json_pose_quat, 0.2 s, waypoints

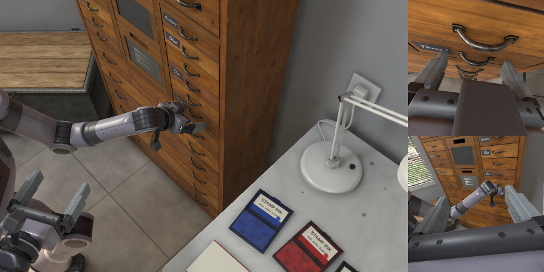R 330 7 1060, 27 95 -13, 96 -27 1, 94. L 558 393 753, 52 53 -67, 71 -71 0, 94. Camera 639 -352 1782, -3 55 -84, 100 2 -3
{"right": {"position": [0.330, 0.007, 1.060], "rotation": [0.396, -0.598, -0.456, -0.526], "gripper": 0.094}, "left": {"position": [0.558, 0.393, 0.753], "rotation": [0.158, -0.844, -0.349, -0.375], "gripper": 0.094}}

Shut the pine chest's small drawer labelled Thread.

{"right": {"position": [0.331, 0.008, 1.059]}, "left": {"position": [0.552, 0.388, 0.759], "rotation": [0.158, -0.842, -0.348, -0.380]}}
